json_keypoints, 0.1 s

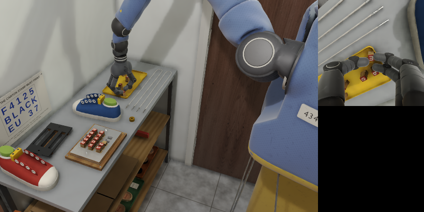R 2 -904 853, 1 0 -100, 94 -33 1, 8, tips 0 -16 158, 15 15 160, -15 14 160. Base. Camera 856 -39 1670, -64 -47 -60, -61 80 2
{"arm": {"points": [1.3, -904.2, 972.5, -10.9, -899.5, 852.4, 15.7, -908.7, 852.6], "thumb": [0.0, -16.1, 158.4], "index": [15.2, 14.8, 160.2], "middle": [-15.2, 14.4, 159.8]}, "base": [0.0, 0.0, 0.000]}

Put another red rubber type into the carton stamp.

{"arm": {"points": [1.3, -904.1, 972.5, -7.1, -900.7, 852.4, 11.8, -907.3, 852.6], "thumb": [0.0, -11.3, 155.2], "index": [15.2, 9.9, 158.0], "middle": [-15.2, 11.0, 157.9]}, "base": [0.1, 0.0, 0.000]}
